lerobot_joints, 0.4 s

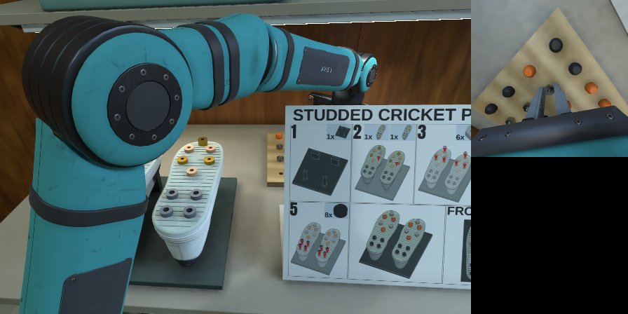R joints 55 20 88 0 72 -98, 508 -648 30, 0 -1 -100, -68 73 0, 19. Base. Camera -83 -265 478, 82 -15 -55, -21 -98 -5
{"j1.pos": 55.3, "j2.pos": 20.1, "j3.pos": 87.8, "j4.pos": -0.2, "j5.pos": 71.6, "j6.pos": -98.1, "grip.pos": 17, "forward.pos": 0.0, "left.pos": 0.0, "turn_left.pos": 0.0}

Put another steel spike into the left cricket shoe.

{"j1.pos": 55.3, "j2.pos": 20.0, "j3.pos": 87.1, "j4.pos": -0.2, "j5.pos": 72.5, "j6.pos": -98.0, "grip.pos": 9, "forward.pos": 0.2, "left.pos": 0.0, "turn_left.pos": 0.0}
